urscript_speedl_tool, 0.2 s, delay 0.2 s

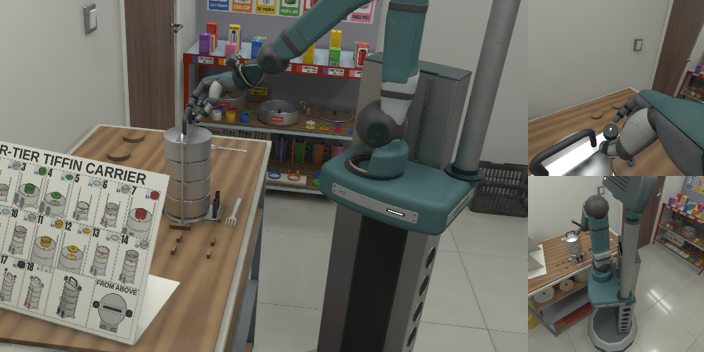R -140 475 1273, -54 77 -34, -53 0 85, 25, tips 15 19 124, 15 75 126, 7 44 74. Base. Camera 1620, 3 45 90, 100 -6 0

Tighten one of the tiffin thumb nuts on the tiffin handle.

speedl(in_tool([-0.004, 0.001, 0.002, 0.15, -0.26, 0.02]), a=5)
rq_move(187)
set_thumb([0.000, 0.000, 0.000])
set_index([0.000, 0.000, 0.000])
set_middle([0.000, 0.000, 0.000])
set_base([0.000, 0.000, 0.00])
